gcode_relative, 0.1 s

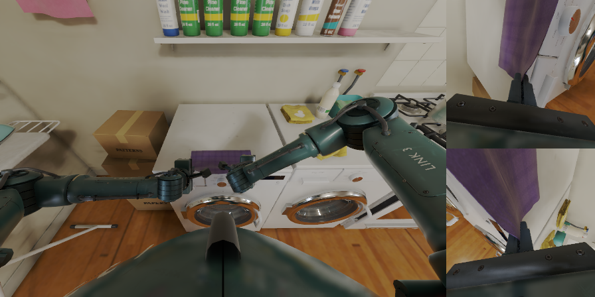R 493 -122 874, 71 -36 -61, 65 -1 76, 2. L 473 127 877, 76 -5 -65, -65 -1 -76, 2. Base. Head 0 45. Camera 111 0 1358, 71 0 -71, 0 -100 0

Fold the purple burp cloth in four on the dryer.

T1 G91 G1 X2.2 Y0.0 Z3.2 A0.0 B1.0 C0.0 S0.2
T2 G91 G1 X3.1 Y0.0 Z3.2 A0.0 B1.0 C0.0 S0.0
